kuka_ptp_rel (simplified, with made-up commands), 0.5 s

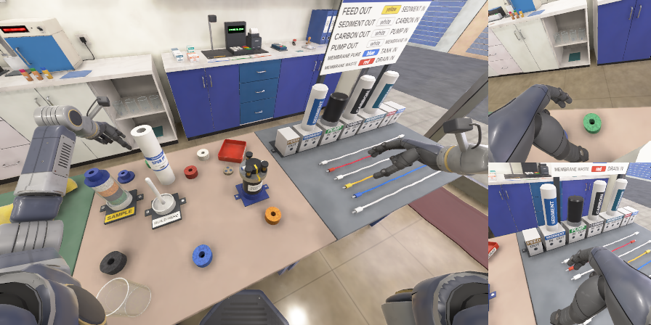R joints 96 75 -65 103 -91 70 -144, 452 -396 1142, 22 50 -84, 92 -39 0, 84, tips 15 -3 124, 23 96 125, 6 97 125, -10 40 66, -22 39 59. L joints 56 70 -47 63 45 -73 42, 634 487 1077, 24 -30 -92, -72 -70 4, 82, tips 15 2 125, 24 -96 126, 6 -96 125, -10 -40 66, -21 -39 60. Torso joints 630. Base. Head 0 46. Camera 114 0 1492, 70 0 -72, 0 -100 0

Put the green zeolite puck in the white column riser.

R: PTP_REL {A1 0.10, A2 -0.12, A3 -0.06, A4 0.08, A5 -0.05, A6 -0.04, A7 -0.06}
R: GRIP(83.5)
L: PTP_REL {A1 -9.85, A2 -3.63, A3 -1.38, A4 -17.88, A5 -4.87, A6 16.05, A7 7.15}
L: GRIP(82.1)
